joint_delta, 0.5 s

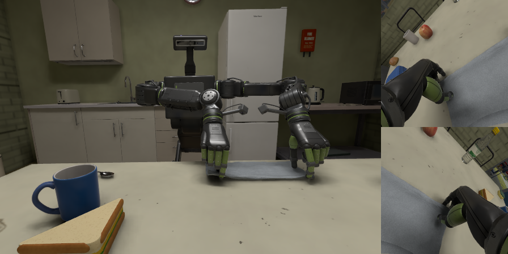R joints 86 -9 -94 58 -127 70 -110, 586 134 774, 0 0 -100, 100 8 0, 14, tips 15 26 124, 15 68 125, 6 44 74, -10 41 66, -22 39 59. L joints 89 65 -98 94 64 -52 44, 562 371 774, 0 0 -100, -100 -8 0, 32, tips 15 -14 124, 15 -79 125, 7 -44 74, -10 -41 65, -22 -40 59. Torso joints 264. Camera 1056 93 989, -98 -9 -18, -9 100 -2

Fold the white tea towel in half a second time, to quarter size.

R523506513512517519492501t500500500i500500500m500500500r500499500l501500500 L521504514506520471484499t500501500i500500500m500500500r500500499l501501501
